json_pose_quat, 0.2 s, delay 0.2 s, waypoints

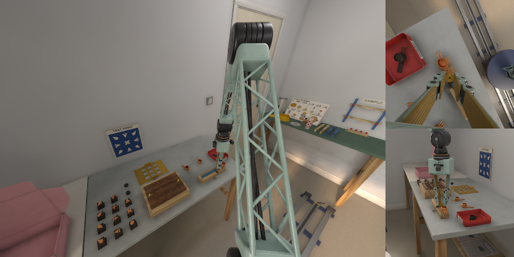R 564 -407 81, 0 0 -100, -83 56 0, 23. Camera 56 161 801, 74 -48 -48, -54 -84 0
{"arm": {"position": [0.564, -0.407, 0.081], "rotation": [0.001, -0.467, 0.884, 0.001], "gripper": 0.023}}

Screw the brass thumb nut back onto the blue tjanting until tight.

{"arm": {"rotation": [-0.001, -0.302, 0.953, 0.004], "gripper": 0.022}}
